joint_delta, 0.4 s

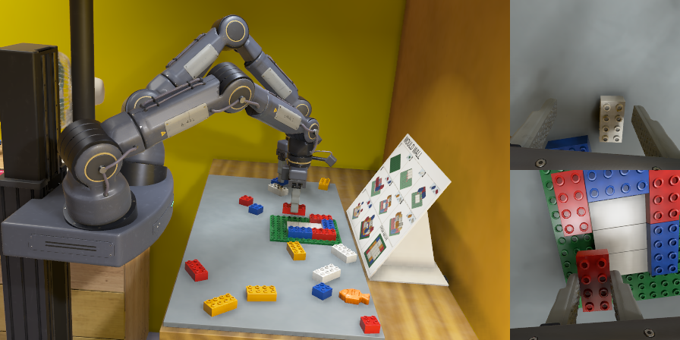R joints -39 80 3 50 -20 65 51, 497 196 72, -1 -1 -100, 0 -100 1, 31. L joints 23 41 -6 84 -19 47 -65, 484 437 75, 0 0 -100, -76 -65 0, 80. Torso joints 548. Base. Camera 475 -1299 666, -6 95 -32, 99 9 7

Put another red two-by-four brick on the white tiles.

R495551508410496536456487 L593500487446547522494500 B500500500
